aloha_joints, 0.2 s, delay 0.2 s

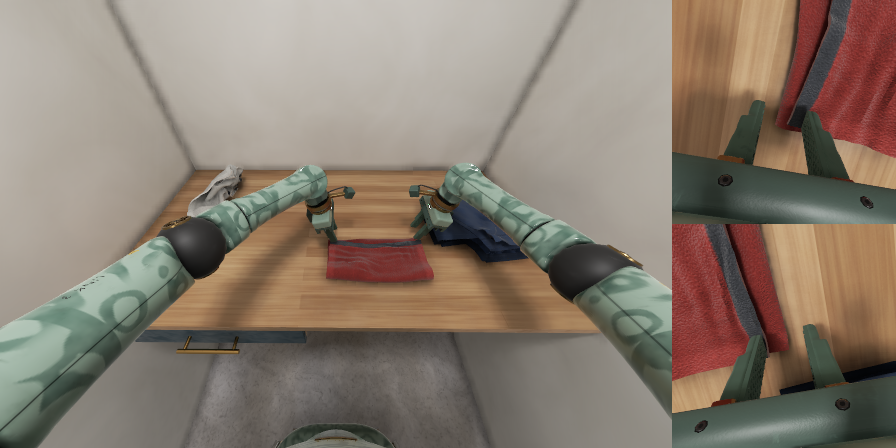R joints 68 29 -59 53 100 -91 -48, 625 -252 853, 11 26 -96, 99 0 11, 36. L joints 76 0 -75 39 99 -82 -33, 616 8 851, 8 -27 -96, -100 1 -8, 36. Torso joints 331. Base. Head 0 46. Camera 150 0 1368, 70 0 -72, 0 -100 0
[1.319, 0.007, -1.307, 0.679, 1.724, -1.431, -0.570, 0.33, 1.188, 0.504, -1.028, 0.921, 1.753, -1.587, -0.839, 0.32, 0.331, 0.000, 0.000, 0.000, 0.000, 0.799]

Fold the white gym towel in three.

[1.378, 0.137, -1.353, 0.952, 1.734, -1.457, -0.406, 0.33, 1.207, 0.600, -1.023, 1.149, 1.765, -1.627, -0.695, 0.32, 0.332, 0.000, 0.000, 0.000, 0.000, 0.799]
